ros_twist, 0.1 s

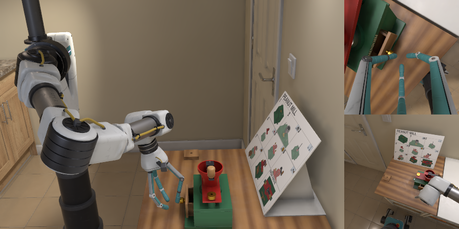R 379 -228 37, 25 -1 -97, -97 5 -25, 32, tips 0 -22 199, 20 11 199, -19 11 199. Camera 430 -1231 779, -2 92 -40, 100 0 -6

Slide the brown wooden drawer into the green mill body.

twist: {linear: {x: 0.065, y: -0.004, z: 0.000}, angular: {x: 0.00, y: 0.00, z: 0.00}}
gripper: {position: 0.032}
thumb: {thumb_x: 0.000, thumb_y: 0.000, thumb_z: 0.000}
index: {index_x: 0.000, index_y: 0.000, index_z: 0.000}
middle: {middle_x: 0.000, middle_y: 0.000, middle_z: 0.000}
